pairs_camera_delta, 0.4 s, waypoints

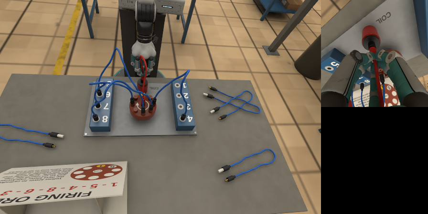R -79 -157 800, -10 71 69, 14 70 -70, 10, tips 0 -12 147, 12 -3 147, 8 11 147, -8 11 147, -13 -4 147. Base. Camera 1537, 12 -53 -84

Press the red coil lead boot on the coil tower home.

grip=-10 thumb thumb_x=+0 thumb_y=+3 thumb_z=+0 index index_x=-4 index_y=+1 index_z=-1 middle middle_x=-3 middle_y=-4 middle_z=-1 ring ring_x=+4 ring_y=-6 ring_z=+1 little little_x=+9 little_y=+3 little_z=+2 | base forward=+0 left=+0 turn_left=+0.0
